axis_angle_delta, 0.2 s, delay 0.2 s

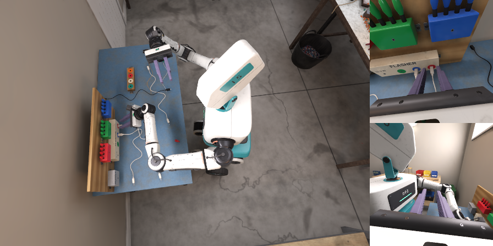R 347 -92 1170, -35 92 -15, 93 34 -10, 34. L 644 44 845, 76 16 -63, 21 -98 0, 34. Base. Camera 199 414 1949, 4 -35 -94, -100 -9 -2

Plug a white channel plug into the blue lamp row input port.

right position: 4.7 3.1 -6.0; rotation: -0.59 -0.27 -0.76 10.5
left position: -4.4 3.8 3.8; rotation: 0.01 0.02 -1.00 11.2
base: 0.0 0.0 0.0
